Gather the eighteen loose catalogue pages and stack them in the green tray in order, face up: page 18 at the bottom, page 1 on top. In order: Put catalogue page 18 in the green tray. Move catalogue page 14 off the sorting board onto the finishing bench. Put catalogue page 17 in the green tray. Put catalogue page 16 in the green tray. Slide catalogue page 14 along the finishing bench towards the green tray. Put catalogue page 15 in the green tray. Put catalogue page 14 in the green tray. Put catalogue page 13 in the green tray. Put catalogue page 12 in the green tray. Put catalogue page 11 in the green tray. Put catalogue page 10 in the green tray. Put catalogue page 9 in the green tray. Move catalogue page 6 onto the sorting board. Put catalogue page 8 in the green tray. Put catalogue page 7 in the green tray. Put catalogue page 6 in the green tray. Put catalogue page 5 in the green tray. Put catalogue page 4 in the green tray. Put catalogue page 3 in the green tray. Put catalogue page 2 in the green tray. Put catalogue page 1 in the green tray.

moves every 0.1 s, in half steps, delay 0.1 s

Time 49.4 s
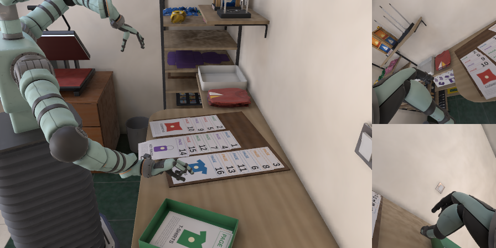C530 R500663449581559498556421476023t512515605i513564605m505537562e424606407 L436593585500600500416500445081t513510603i518411604m503410605e359542621

R581502591501472504500e542526549
R580516589500474506500
R577528586499474509500
R570532578497476511500
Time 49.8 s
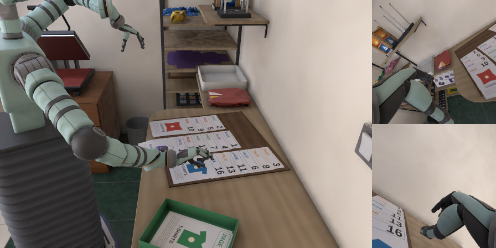C530 R518665469579560514562422488023t512515605i513564605m505537562e433613419 L436593585500600500416500445081t513510603i518411604m503410605e359542621

R561528568498480513500
R547520554496484514500
R532514538496488514500
R515516520497494509500
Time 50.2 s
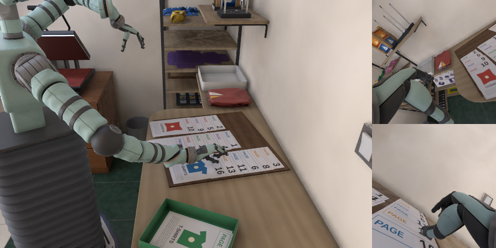C530 R532672485570567524569428499023t512515605i513564605m505537562e440619432 L436593585500600500416500445081t513510603i518411604m503410605e359541621

R502518506
R496512499
R491504499
R473500494
